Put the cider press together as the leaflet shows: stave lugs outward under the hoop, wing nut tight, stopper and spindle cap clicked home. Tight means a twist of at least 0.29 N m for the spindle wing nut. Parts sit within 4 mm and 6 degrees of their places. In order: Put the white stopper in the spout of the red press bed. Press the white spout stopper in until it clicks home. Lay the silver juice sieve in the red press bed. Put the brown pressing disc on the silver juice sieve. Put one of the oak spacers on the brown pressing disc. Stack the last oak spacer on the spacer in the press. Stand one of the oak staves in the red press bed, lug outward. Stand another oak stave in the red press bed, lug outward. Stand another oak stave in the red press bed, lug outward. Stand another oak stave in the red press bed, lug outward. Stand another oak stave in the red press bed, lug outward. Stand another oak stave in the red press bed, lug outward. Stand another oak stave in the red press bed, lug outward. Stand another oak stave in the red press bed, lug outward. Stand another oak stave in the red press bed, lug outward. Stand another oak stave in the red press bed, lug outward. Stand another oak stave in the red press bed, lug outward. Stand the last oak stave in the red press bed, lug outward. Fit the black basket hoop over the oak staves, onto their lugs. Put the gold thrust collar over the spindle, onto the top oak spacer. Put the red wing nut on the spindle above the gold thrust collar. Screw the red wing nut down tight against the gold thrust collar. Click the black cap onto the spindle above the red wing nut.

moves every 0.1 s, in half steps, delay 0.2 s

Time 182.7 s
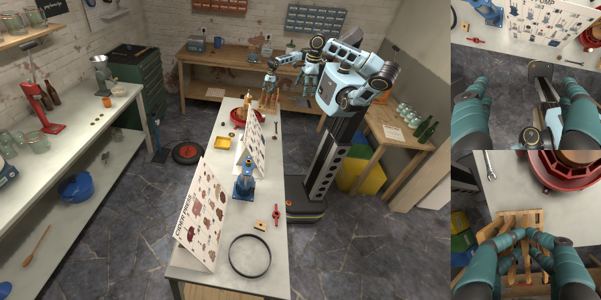C542 R597707670500600499404500529000t519493629i519506629m481511630r481488630e667647704 L606625510500600500496500600112t519566631i519434631m481434631r481566631e672591477

R473446435499614498500e439466485 Le498500501
R472448433499620498500e438460481
R472448433500624500500e438458477
R472448433500624500500e441460475
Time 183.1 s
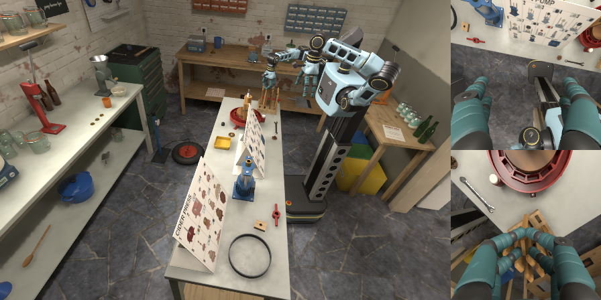C542 R593696660500600499438500578000t519493629i519506629m481511630r481488630e659643703 L606625509500600500496500600112t519566631i519434631m481434631r481566631e672591477

R472448432501624502500e438458468
R472448432500624500500
R473448431500624500500
R473448431498624501500
